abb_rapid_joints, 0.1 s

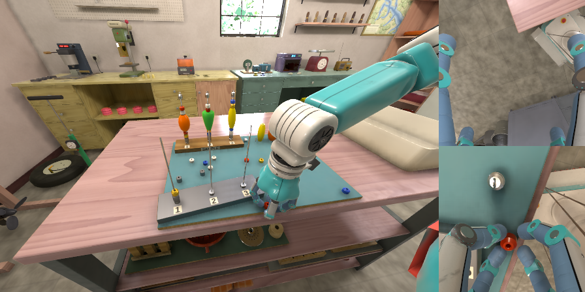R joints 41 61 -81 130 46 -75 -44, 267 -256 26, 5 -1 -100, -60 80 -3, 20, tips 0 -16 123, 17 0 123, 0 17 124, -17 0 123. L joints 88 60 -59 91 -79 107 -37, 476 258 403, 0 0 -100, 0 -100 0, 126, tips 0 73 123, 73 0 123, 0 -73 123, -73 0 123. Torso joints 589. Base. Head -32 34. Camera 151 -46 341, 70 -43 -57, -52 -85 0
T_ROB_R: MoveAbsJ [40.7,60.9,-81.0,129.7,46.0,-74.8,-44.4], vmax, fine, tool0;
T_ROB_R: g_MoveTo 19.6;
T_ROB_R: Set_thumb [0.0,-16.3,122.7];
T_ROB_R: Set_index [16.9,0.0,123.5];
T_ROB_R: Set_middle [0.0,16.8,123.6];
T_ROB_R: Set_ring [-16.7,0.0,122.7];
T_ROB_L: MoveAbsJ [88.3,60.0,-58.9,91.4,-78.7,106.7,-37.0], vmax, fine, tool0;
T_ROB_L: g_MoveTo 126.1;
T_ROB_L: Set_thumb [0.0,72.7,123.1];
T_ROB_L: Set_index [72.8,0.0,123.1];
T_ROB_L: Set_middle [0.0,-72.8,123.1];
T_ROB_L: Set_ring [-72.8,0.0,123.1];
Set_torso [588.8];
Set_base [0.0,0.0,0.0];
Set_head [-31.5,34.5];

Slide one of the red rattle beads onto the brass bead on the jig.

T_ROB_R: MoveAbsJ [41.4,61.0,-80.7,128.5,49.9,-74.1,-46.2], vmax, fine, tool0;
T_ROB_R: g_MoveTo 19.2;
T_ROB_R: Set_index [16.7,0.0,123.4];
T_ROB_R: Set_middle [0.0,16.6,123.5];
T_ROB_R: Set_ring [-16.3,0.0,123.0];
T_ROB_L: MoveAbsJ [88.3,60.0,-58.9,91.5,-78.7,106.7,-36.9], vmax, fine, tool0;
Set_head [-31.5,34.4];
